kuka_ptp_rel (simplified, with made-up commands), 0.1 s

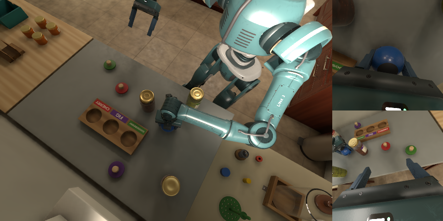R joints 16 75 -4 133 -104 63 18, 436 -261 1073, 63 38 -68, 48 -88 -4, 100. L joints 68 34 -76 86 -108 90 -79, 507 166 880, 0 0 -100, -77 64 0, 67. Torso joints 416. Base. Camera 641 341 1571, -22 -33 -92, -88 47 4

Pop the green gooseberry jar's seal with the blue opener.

R: PTP_REL {A1 1.45, A2 -2.10, A3 -2.12, A4 0.05, A5 1.07, A6 -0.52, A7 -3.01}
L: PTP_REL {A1 0.14, A2 -0.02, A3 0.06, A4 -0.01, A5 0.10, A6 0.15, A7 -0.01}
L: GRIP(54.0)
